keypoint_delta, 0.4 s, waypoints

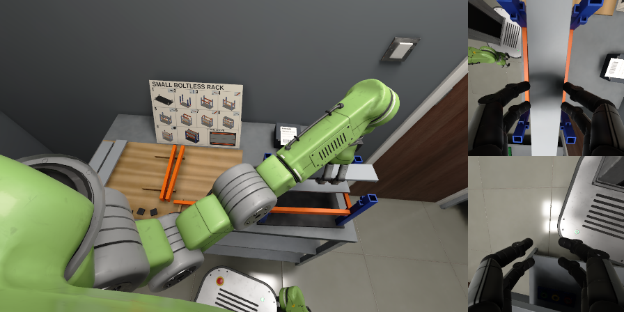R 248 1109 -28, 19 98 -8, -98 19 2, 40, tips 18 -28 147, 18 28 147, -18 28 147, -18 -28 147. L 265 519 315, -1 100 0, 3 0 100, 51, tips 18 34 146, 18 -33 146, -18 -33 146, -18 33 146. Base. Head 20 55. Camera 1625, 0 82 57, 100 0 0

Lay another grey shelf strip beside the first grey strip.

R499500500506499500497501501t500500501i500500500m500500500r500500500 L499592495502501485502501514t500492498i500512497m500512497r500487497 B500500500
